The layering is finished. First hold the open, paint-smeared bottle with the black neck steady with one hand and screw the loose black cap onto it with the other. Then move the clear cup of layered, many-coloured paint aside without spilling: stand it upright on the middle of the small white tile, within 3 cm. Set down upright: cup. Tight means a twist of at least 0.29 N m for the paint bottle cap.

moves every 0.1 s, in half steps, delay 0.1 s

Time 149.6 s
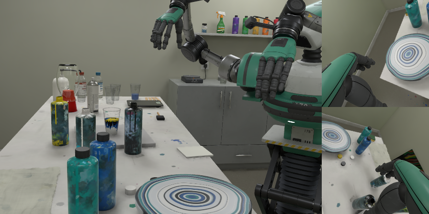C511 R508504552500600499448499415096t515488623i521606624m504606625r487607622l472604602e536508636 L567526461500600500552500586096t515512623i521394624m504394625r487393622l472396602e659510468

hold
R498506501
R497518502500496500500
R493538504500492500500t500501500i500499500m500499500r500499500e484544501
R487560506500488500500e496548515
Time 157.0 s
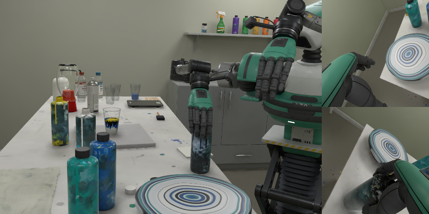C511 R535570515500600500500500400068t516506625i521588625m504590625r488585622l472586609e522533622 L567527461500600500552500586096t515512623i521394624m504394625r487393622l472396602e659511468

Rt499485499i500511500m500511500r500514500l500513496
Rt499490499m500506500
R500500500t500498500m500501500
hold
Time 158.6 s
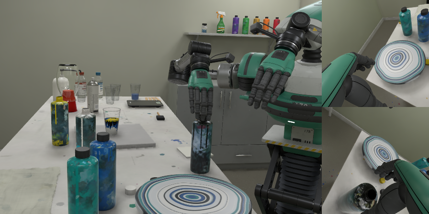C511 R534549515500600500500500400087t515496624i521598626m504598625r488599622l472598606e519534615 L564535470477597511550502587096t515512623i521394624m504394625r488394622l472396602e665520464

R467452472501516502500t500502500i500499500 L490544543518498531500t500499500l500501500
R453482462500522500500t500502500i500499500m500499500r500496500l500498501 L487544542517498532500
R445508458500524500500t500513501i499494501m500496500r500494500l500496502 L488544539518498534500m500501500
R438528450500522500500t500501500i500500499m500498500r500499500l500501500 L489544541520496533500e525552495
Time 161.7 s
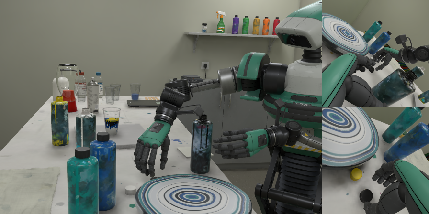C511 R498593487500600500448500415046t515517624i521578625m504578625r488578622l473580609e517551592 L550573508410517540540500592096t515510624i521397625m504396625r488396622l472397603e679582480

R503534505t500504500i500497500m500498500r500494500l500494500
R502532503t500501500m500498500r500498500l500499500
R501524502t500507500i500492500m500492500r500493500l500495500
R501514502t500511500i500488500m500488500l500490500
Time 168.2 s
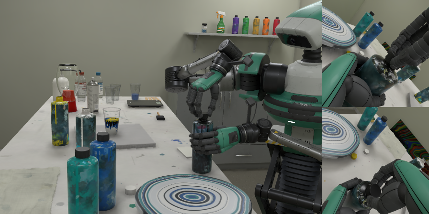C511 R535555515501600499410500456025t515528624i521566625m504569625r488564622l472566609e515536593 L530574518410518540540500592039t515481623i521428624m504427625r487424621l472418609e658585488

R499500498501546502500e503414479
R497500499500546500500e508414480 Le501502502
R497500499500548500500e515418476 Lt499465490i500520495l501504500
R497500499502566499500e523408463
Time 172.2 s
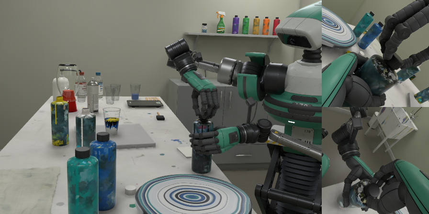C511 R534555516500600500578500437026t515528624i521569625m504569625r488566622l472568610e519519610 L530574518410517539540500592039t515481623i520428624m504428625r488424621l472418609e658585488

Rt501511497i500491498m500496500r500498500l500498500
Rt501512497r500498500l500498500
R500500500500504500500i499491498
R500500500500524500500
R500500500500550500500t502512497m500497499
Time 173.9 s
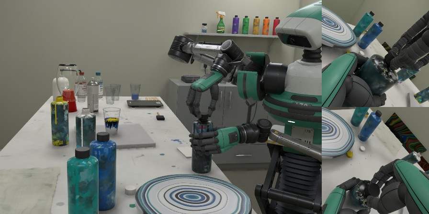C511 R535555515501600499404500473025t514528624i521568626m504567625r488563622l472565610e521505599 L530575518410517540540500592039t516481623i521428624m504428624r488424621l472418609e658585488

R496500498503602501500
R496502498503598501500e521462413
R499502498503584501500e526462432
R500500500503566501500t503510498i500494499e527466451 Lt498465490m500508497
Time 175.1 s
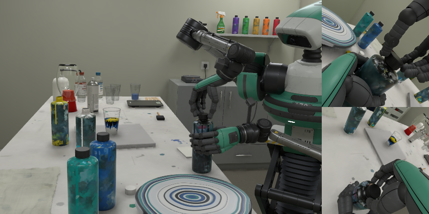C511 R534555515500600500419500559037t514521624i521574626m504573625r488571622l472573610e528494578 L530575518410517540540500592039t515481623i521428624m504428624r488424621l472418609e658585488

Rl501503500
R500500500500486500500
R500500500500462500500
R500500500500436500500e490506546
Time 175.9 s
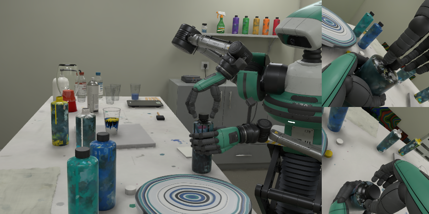C511 R534556515501600500402500481039t514520624i521574626m504574625r488575622l473576610e522502597 L530575518410517539540500592039t515481623i521428624m504428624r488424621l472418609e658585488

R501502502500400500500
R501500502502400499500
R499500503502400499500
R498502501500400500500
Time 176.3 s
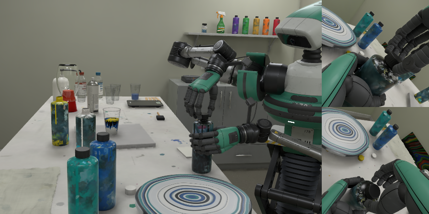C511 R535556515500600501441501419039t514520624i521574626m504574625r488575622l473576610e520519615 L530575518410517539540500592039t515481623i521428624m504428624r488424621l472418609e658585488

R497502502499400498500
R497502502501400497500
R498502501501400497500
R497502499501400497500
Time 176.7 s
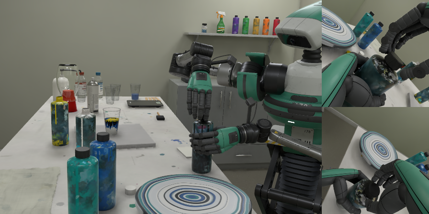C511 R534556516499600501512501401039t514520624i521574626m504574625r488575622l473576610e521527620 L530575518410517539540500592039t515481623i521428624m504428624r488424621l472418609e658585488

R497502499501398497500e492470470
R497500499501408497500t501506500i500493499m500495500r500494500l500496500
R497498499499424498500t501512500i500487499m500489500r500488500l500491500
R499502498500448500500t500512500i500488500m500488500r500488500l500490500
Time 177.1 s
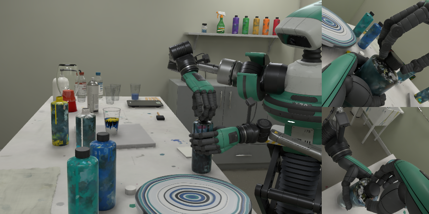C511 R534556516500600500571500429029t515525624i521569625m504569625r488569622l473572610e519521612 L530575518410517540540500592039t515481623i521428624m504428624r488424621l472418609e658585488

R500500500500476500500t500502500i500499500m500502500r500497500l500496500
Rt501516495i499492497m501502499
R498502501t503531487i499484494m501498497
Rt503527488
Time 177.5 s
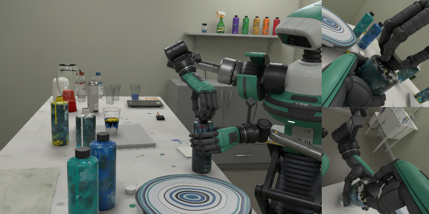C511 R534556516500600500578500437024t515530624i521570626m504567625r488566622l473568610e519520610 L530575518410517539540500592039t515481623i521428624m504428624r488424621l472418609e658585488

Rt502521493i500481495m500493498r500498499l500498500
Rt503523492i499478494m500491498r500496499l500496500
R500500500500512500500t503525491i499477493
R501500502501534502500t504528489m500492498r500497500l500497500
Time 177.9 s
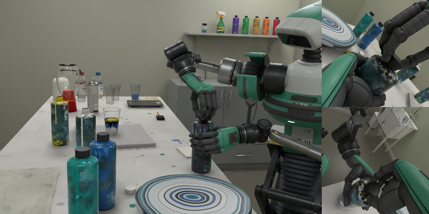C511 R534556515501600500576499434023t514529624i521569626m504566625r488562621l473564610e519520611 L530575518410517539540500592039t515481623i521428624m504428624r488424621l472418609e658585488

R501500502501556502500t504529489
R501500502501576502500
R501500502498586501500t505531487i499477492m501492497
R501500502498590501500t506534485i498475492m501491497
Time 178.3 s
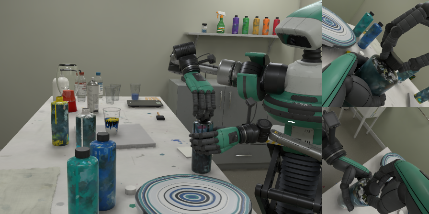C511 R534556516500600500533500406022t514530624i522569626m504566625r488561621l472563610e521526619 L530575518410517540540500592039t515481623i521428624m504428624r488424621l472418609e658585488

R503500501500590500500t507538482i498473490m501489496
R504500499500590500500t507539480i498471489
R503500498498590501500t507539481
R503500498498590501500
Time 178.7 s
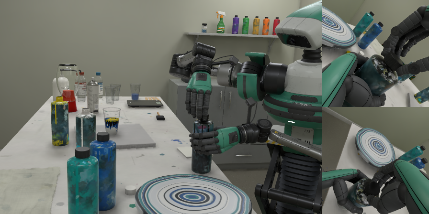C511 R534557516500600500468500405022t514530623i520569626m504566625r488561621l472563610e521527620 L530574518410517540540500592039t515481623i521428624m504428624r488424621l472418609e659585488

R502500499500590500500e491442451
R501500497502590499500
R501500497501590502500
R502500496501590502500
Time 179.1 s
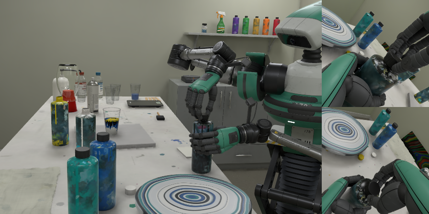C511 R535557516500600499416500446022t514530624i520569626m504566625r488561621l472563610e519514608 L530574518410517540540500592039t515481623i521428624m504428624r488424621l472418609e658585488

R502500496503592501500e510424407
R499500496502592499500
R499500496501592502500t513539481m500487495e520448412 Lt501465490i500519496r500509497
R501500497503592501500e525456418
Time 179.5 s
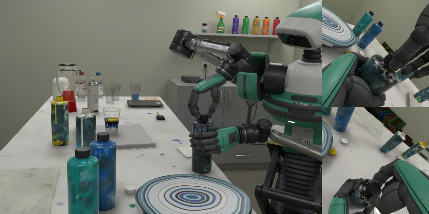C511 R535557515500600499400500510022t506531623i521567626m504568626r488561621l472563610e523501589 L530575518410517540541500591039t515481623i521428624m504428624r488424621l473418609e658585488

R500500500502582499500t519538481i499473489m500485494e530458434
R500500500500568500500e530462451
R500500500500548500500t523537482i500475490
Rt526538482
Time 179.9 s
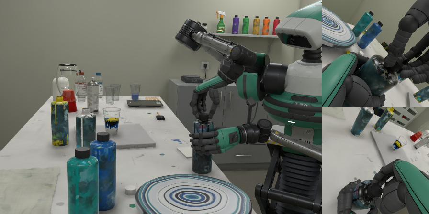C511 R535557515499600500417500555019t501532622i521565625m504568625r488561621l472563610e528494578 L530575518410517541541500591038t514481623i522429624m504428624r488424621l473417609e659585487

R501498502502508499500
Rt527536482i496478491
Rt527535483
R502498499499500498500t515519495i497488497m500493498
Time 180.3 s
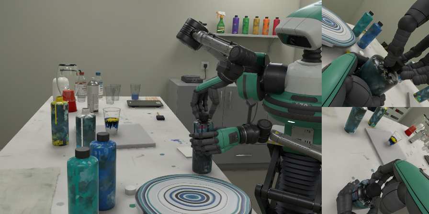C511 R535557515499600500418499557018t503532622i525564625m504567625r488561621l472563610e528494578 L530575517410517541541500591038t514481623i522428624m504428624r488424621l473417609e659585487

Rt499500500i501500500m500500501 Lt503465491
R500500500500498500500t500499500i501500500m500501500r500501500l500501500
R500500500500498500500t501499500i500501500m500501500r500502500l500502500
R501500502500488500500t502498500i499502500m500502499r500503500l500503500 Lt501482497i499510499m500504499r500504499l500502500
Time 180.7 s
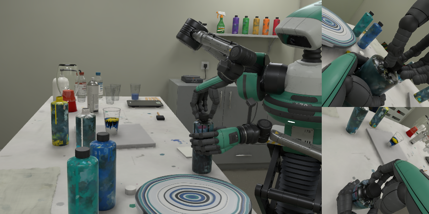C511 R535557515500600500417500556022t500531622i526566626m504569626r488562621l472564610e528494578 L530575517410517540541500591039t515481623i522428624m504428624r488424621l473418609e659585488

R501498502500470500500t502497500i500503499m500502499r500504500l500504500 Lt499500500i500501500m500500501r500500501l500499500
R499498503501450497500t507488501i498509499m500509499r500511500l501510500e491504537 Lt499501500i500499500m500499500r500499500
R499498503501432497500t509484502i498516499m500513500r500512500l500513500 Lt499500500i500499500m500498500r500498500l500498500
R501496504500424500500t509482502i497518500m500516500r500517500l500518499 Lt500499500i500499500m500498500r500498500l500497500
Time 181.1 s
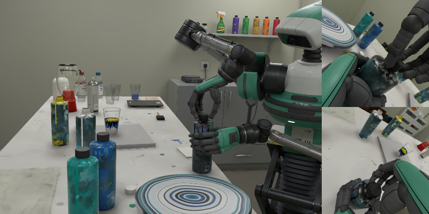C511 R535556515501600500403501523041t507520623i525576625m504578625r488572621l473574610e526495586 L530575517410517540540500592044t514485623i521426625m504426625r487422621l473416609e659585488

R501496504500422500500t507483501i497517500m500516500r500519500l500518499 Lt500501500i500498500m500497500r500497500l500497500
R501496502500420500500t504483500i498515500m500517500r500518500l500517497 Lt500507500i500490500m500490500r500492500l500493500
R498498501500420500500t503483500i498514500m500517500r500518500l500514495 Lt500515501i500482500m500485500r500487500l500494499
R498496501500420500500m500510500r500511500l500509496 Lt501519501i500480501m500482501r500483501l500492498
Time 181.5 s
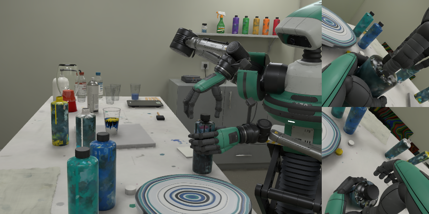C511 R535556516500600500407500465085t514499624i522597625m504599625r488595622l472596606e521506602 L530575517410517540540500592062t514492624i521416625m504416625r487414621l473408608e659585488

R499496503500420500500m500503500r500507500 Lt501517500i500482500m500482500r500483500l500491496
R499498503500420500500m500498500 Lt500512499i499490500m500484500r500486500l500490496
R498498501500420500500 Lt500506499i500494499l499492496
R498498501500420500500 Li500497499
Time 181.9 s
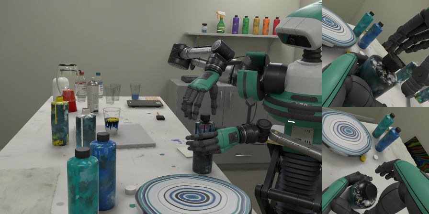C511 R535555516500600500443500418094t515493624i521602625m504602625r488602622l472601604e520520616 L530575518410517540540500592096t515511623i521397625m504396625r487395622l473400604e659585488

R497496502500420500500
R497496502502428499500
R497498499502440499500
R499500498499460498500
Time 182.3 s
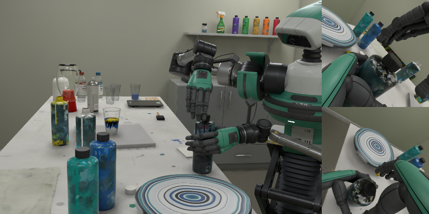C511 R534555516500600501493501400094t515492624i521602625m504601625r488602622l472601604e521527621 L530575518410517540540500592096t515511623i521395624m504395625r487394622l472397603e658585488

R502500499499482498500
hold
R503498501
L506498498
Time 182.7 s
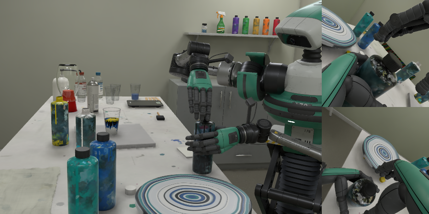C511 R534555516501600500501500400094t515492624i521602625m504601625r488602622l472601604e521527621 L530575518410517540540500592096t515511623i521395624m504395625r487394622l472397603e658585488

R503496498 L514498493
R505496497 L533498485e531498482
R505496497 L555496475e553496471
R506496498 L574492467e573494468
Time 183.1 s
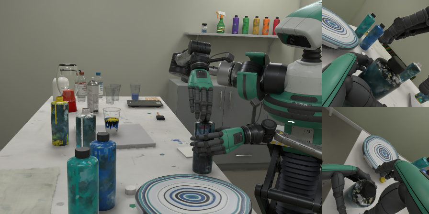C511 R535554516501600500500500400094t515492624i521602625m504601625r488602622l472601604e521526620 L537574514410517539540500592096t515511623i521395624m504395625r487394622l472397603e665585484

R506496498 L585490462e587488468
R506498498 L586492464e592484472
L579492466e586480478
R502498499 L561492473
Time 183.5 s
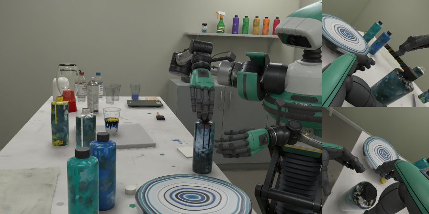C511 R536554515501600500500500400094t515492624i521602625m504601625r488602622l472601604e521526620 L555572507410517539540500592096t515511623i521395624m504395625r487394622l472397603e684581479

L541494482
L522498490
hold
hold
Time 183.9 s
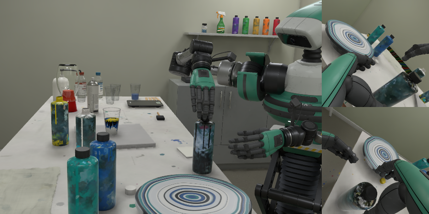C511 R536553515501600500500500400094t515492624i521602625m504601625r488602622l472601604e521526620 L561572504410517540540500592096t515511623i521395624m504395625r487394622l472397603e691580478

hold
L500500500
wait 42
R503510501t500501500i500499500m500499500r500499500l500499501
R506522498t500504500i500496500m500497500r500498500l500502499
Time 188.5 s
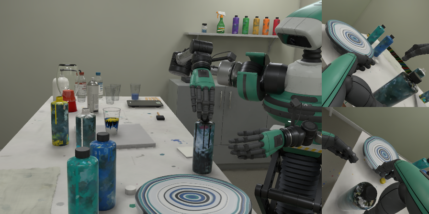C511 R536554515501600500500500400093t515493624i521601625m504601625r488602622l472601604e521526620 L561572504410517540540500592096t515511623i521395624m504395625r487394622l472397603e691580478

R506534498t500505501i500497501m500499500r500497500l500498501
R503540498t500511501i500494501m500497500r500495500l500496502
R502544499t500503500i500496500m500495500l500499501
R502542499t500504500i500497500m500498500r500495500l500497502
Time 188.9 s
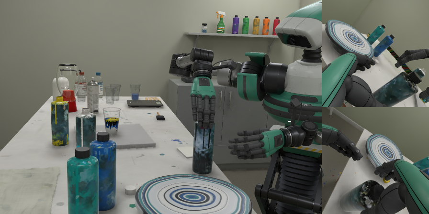C511 R537563514501600500500500400079t515502625i521595626m504597625r488597622l472598605e521528621 L561572504410517539540500592096t515511623i521395624m504395625r487394622l472397603e691580478

R503536501t500499499i500501499m500498500r500499500l500499500
R501526502t500503500i500496500m500495500r500496500l500495502
R500514500t500504500r500496500l500493503
Rt500504500i500495500m500495500r500496500
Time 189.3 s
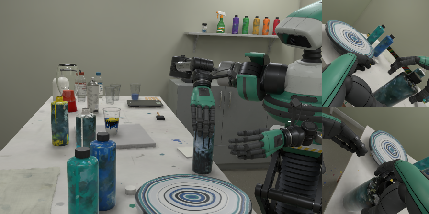C511 R537569515501600500500500400074t515503625i521591625m504592625r488592622l472594607e521530621 L561572504410517540540500592096t515511623i521395624m504395625r487394622l472397603e691580478

Rt499500500i501500500m500499500r500495500
Rt500507500i500497500m500499500r500496500l500497501
Rt500514500i500494500m500497500r500497500
Rt501523499i500489500m500495500l500499500
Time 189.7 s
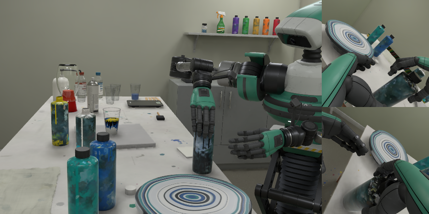C511 R537569515500600500500500400066t515508625i521587625m504590625r488587622l472589609e521530621 L561572504410517540540500592096t515511623i521395624m504395625r487394622l472397603e691580478

Rt501520499
Rt501521497i500486499m500490499r500497500l500498500
Rr500493500l500494500
Rt501520496i499485499m500490499r500493500l500494500
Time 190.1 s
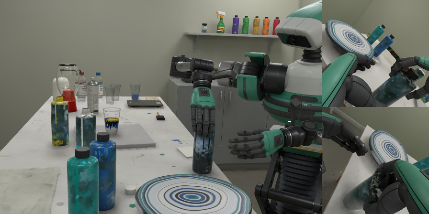C511 R537569515500600500500500400058t516513625i521585625m504587625r488584622l472585610e521530621 L561572504410517540540500592096t515511623i521395624m504395625r487394622l472397603e691580478

Rt501521496
Rt501522496i499487499
Rr500498500
hold
hold
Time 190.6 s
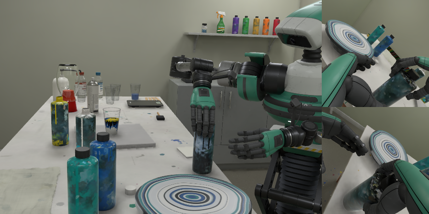C511 R537569515500600500500500400058t516512624i521584625m504586625r488581622l472581609e521530621 L561572504410517540540500592096t515511623i521395624m504395625r487394622l472397603e691580478

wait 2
R500492500
R500482500
R496462501
R492450506498502501500
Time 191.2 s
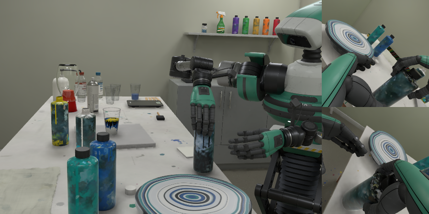C511 R537565515501600500500500400058t516512624i521584625m504586625r488581622l472581609e521529621 L560572504410517539540500592096t515511623i521395624m504395625r487394622l472397603e691580478

R472450519t499522496r500497499
R450462533501504502500
R432478546
R424490551500504500500
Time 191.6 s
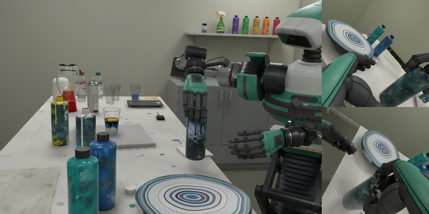C511 R527558521500600500498500400058t515512624i521584625m504586625r487580621l472581609e524533626 L561572504410517540540500592096t515511623i521395624m504395625r487394622l472397603e691580478

R422496552500506500500e521540532
R422496552e518534527
R422496552501504502500e515528519
R422496552503504501500e512522514
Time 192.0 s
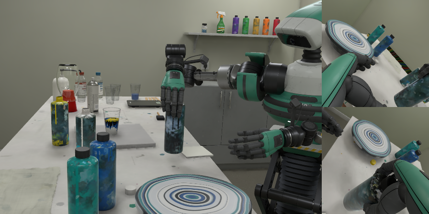C511 R510558533500600500495500400058t515512624i521584625m504586625r487580621l472581609e528540632 L560572504410517540540500592096t515511623i521395624m504395625r487394622l472397603e691580478

R421496551502504499500
R421496551500504500500
R422496552501506502500
R422496552
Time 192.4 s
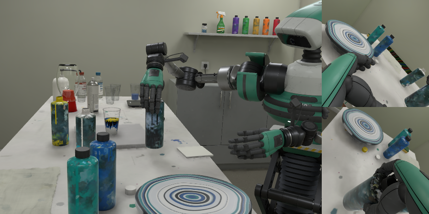C511 R492558544501600500491500400058t515512624i521584625m504586625r487580621l472581609e529543634 L560572504410517540540500592096t515511623i521395624m504395625r487394622l472397603e691580478

R425500550501504502500
R434508545501504502500e498504497
R452524532501504502500
R470536520500504500500
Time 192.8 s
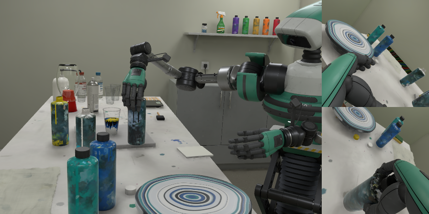C511 R478561553501600500488500401058t515512624i521584625m504586625r487580621l472581609e530544634 L560572504410517539540500592096t515511623i521395624m504395625r487394622l472397603e691580478

R487536509
R498530501
R503522501
R503514501
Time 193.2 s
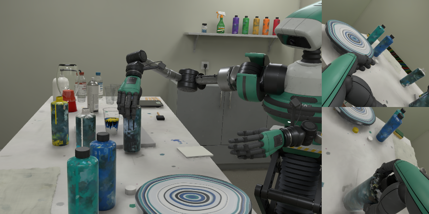C511 R476568555501600500487500401058t515512624i521584625m504586625r487580621l472581609e531545636 L560572504410517539540500592096t515511623i521395624m504395625r487394622l472397603e691580477

R502504499
R502502499t499517498i500491499m501494499r501498500
Rt500506500i500497500m500498500r500499500
Rt500499500i500501500m500501500r500501500
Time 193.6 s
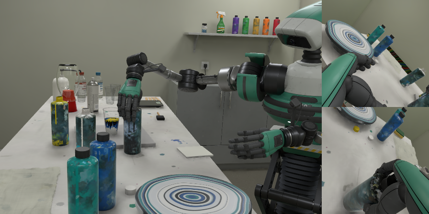C511 R476569555500600500487500401058t515511624i521584625m504586625r488580621l472581609e531545636 L561572504410517540540500592096t515511623i521395624m504395625r487394622l472397603e691580477

Ri500502500m500502500r500502500l500502500
Rt500499500i500502500m500503500r500503500l500503500
R500500500t500499500i500503500m500503500r500503500l500503500
Rt500494500i500506500m500505500r500507500l500507499
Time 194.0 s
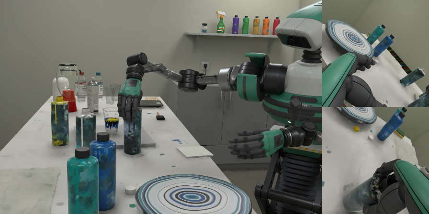C511 R476569555501600500487500401064t515508624i521586625m504589625r487583621l472584609e531545636 L561572504410517540540500592096t515511623i521395624m504395625r487394622l472397603e691580478

Rt500487500i500511500m500510500r500513500l500512497
Rt500484499i500511500m500511500r500513500l500512496
Rt500487499i500506500m500506500r500509500l500508497
Rt500497500i500502500m500501500
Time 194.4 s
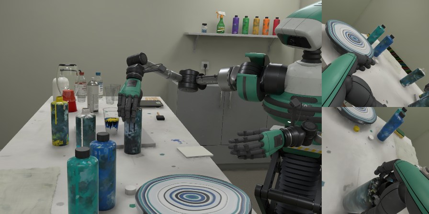C511 R476569554501600500487500401092t515492624i521598625m504600625r487597622l472598606e531545636 L561572504410517539540500592096t515511623i521395624m504395625r487394622l472397603e691580477

Rt500503501
Rt500505501m500499500
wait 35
R500486500
R500468500
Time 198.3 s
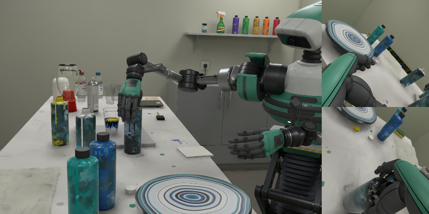C511 R476569555501600500487500401089t515495625i521598625m504599625r487598622l472599605e531545636 L561572504410517539540500592096t515511623i521395624m504395625r487394622l472397603e691580477

R500440500
R499418503
R493404512
R483404526501502502500t500499500i500501500m500501500r500501500l500501500
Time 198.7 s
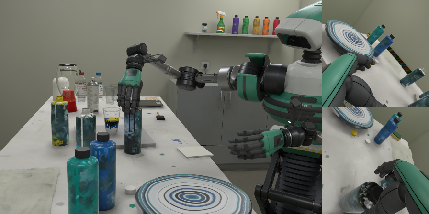C511 R476555555501600500487500401088t515495625i521598625m504599625r487598622l472599605e528540633 L561572504410517539540500592096t515511623i521395624m504395625r487394622l472397603e691580477

R468426553
R454456579t500499500i500501500r500502500l500501499
R446480592
R443498594t500499500i500501500m500501500r500502500l500503499
